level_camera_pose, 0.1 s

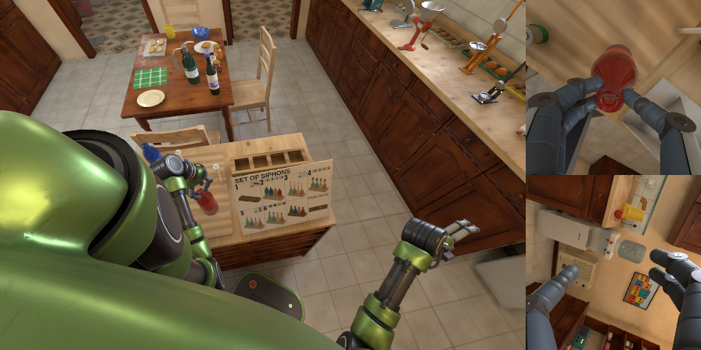R 606 634 166, 94 24 25, 12 -90 41, 80, tips 0 -49 146, 12 48 147, -12 48 147. L -251 740 382, -4 100 -4, 72 6 69, 19, tips 0 17 144, 12 -19 146, -12 -19 147. Base. Camera 934, 0 85 53, 100 0 0
R652659292594524525512410541080t500500500i500500500m500500500 L437685345496600496572506569019t500500500i500500500m500500500 B500500500

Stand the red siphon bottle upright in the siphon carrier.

R651659291594524525512410541080t500501500i500501500m500501500 L434678351489599496571510569004t500477489i500518493m500520492
